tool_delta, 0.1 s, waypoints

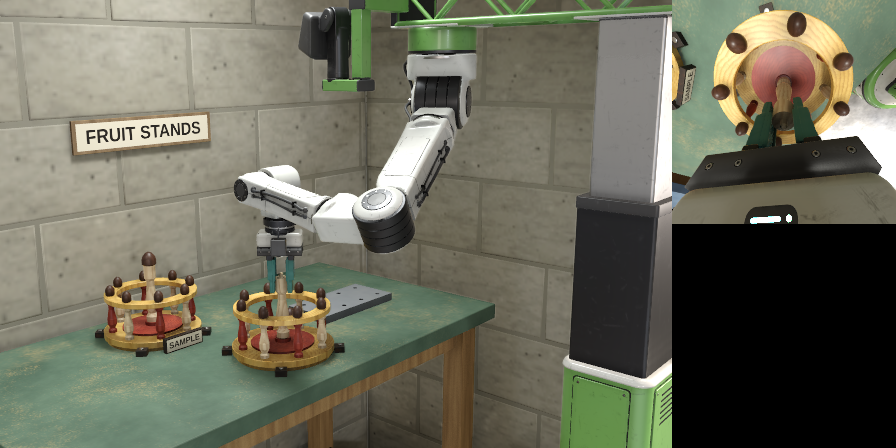R -124 473 1562, 0 100 0, 100 0 -3, 26. Base. Camera 625, 0 21 98, 100 1 0

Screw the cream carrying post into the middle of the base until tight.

R500500500500500551474 B500499500
